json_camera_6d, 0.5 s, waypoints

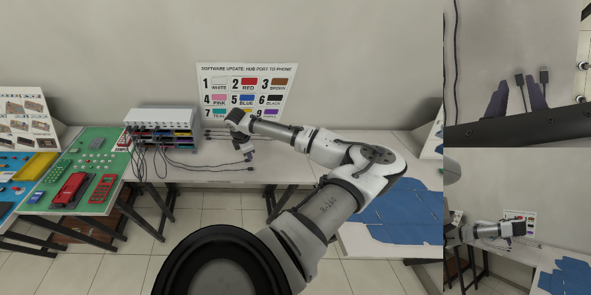R 120 27 726, 32 55 77, 25 74 -63, 30. Base. Head 0 49. Camera 618, 0 -66 -75
{"arm": {"position": [0.120, 0.027, 0.726], "rotation": [0.914, -0.393, -0.099, 0.250, 0.739, -0.625], "gripper": 0.030}, "base": [0.000, 0.000, 0.000], "head": [-0.002, 0.850]}

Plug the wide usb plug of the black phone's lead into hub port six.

{"arm": {"position": [0.120, 0.056, 0.755], "rotation": [0.913, -0.397, -0.094, 0.250, 0.727, -0.639], "gripper": 0.030}, "base": [0.000, 0.000, 0.000], "head": [-0.004, 0.850]}
